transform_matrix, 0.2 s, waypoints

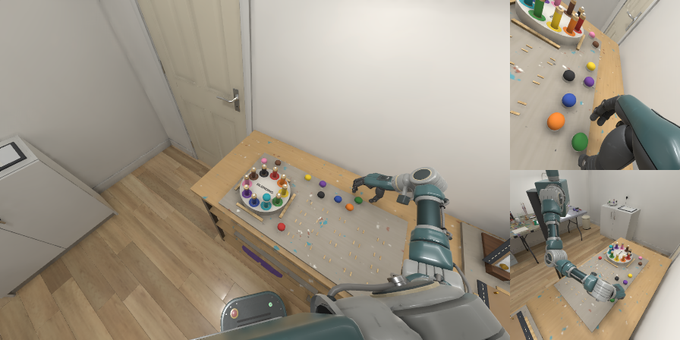R 412 -547 73, -1 1 -100, 86 51 0, 55, tips 15 11 125, 24 81 126, 6 82 126, -10 41 66, -22 39 59. Base. Camera 127 -21 716, 62 -11 -78, -19 -98 0
matrix: -0.508 0.861 -0.008 0.412 0.861 0.508 0.007 -0.547 0.010 -0.004 -1.000 0.073; gripper: 0.055; thumb: 0.015 0.011 0.125; index: 0.024 0.081 0.126; middle: 0.006 0.082 0.126; ring: -0.010 0.041 0.066; little: -0.022 0.039 0.059
base: 0.000 0.000 0.000

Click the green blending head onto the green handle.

matrix: -0.508 0.862 -0.009 0.411 0.862 0.508 0.003 -0.547 0.007 -0.006 -1.000 0.073; thumb: 0.015 0.012 0.125; little: -0.021 0.039 0.059
